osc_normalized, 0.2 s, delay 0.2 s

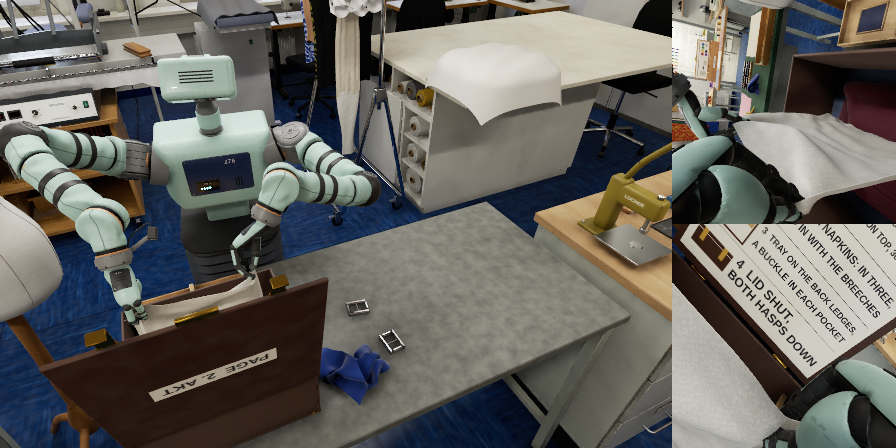R 590 -189 271, -6 -1 -100, 99 13 -6, 0, tips 11 37 104, 18 39 105, 3 40 106. L 554 43 295, 52 4 -85, 3 100 6, 0, tips 12 -42 104, 19 -42 105, 3 -41 105. Base. Camera 1250 46 935, -77 20 -61, 27 96 -2

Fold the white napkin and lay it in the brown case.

[0.000, 0.000, 0.000, 0.000, 0.000, 0.000, 1.00, 0.000, 0.000, 0.000, 0.000, 0.000, 0.000, 0.000, 0.000, 0.000, 0.000, 0.000, 0.000, 0.000, 0.000, 0.000, 1.00, 0.000, 0.000, 0.000, 0.000, 0.000, 0.000, 0.000, 0.000, 0.000, 0.000, 0.000, 0.000]
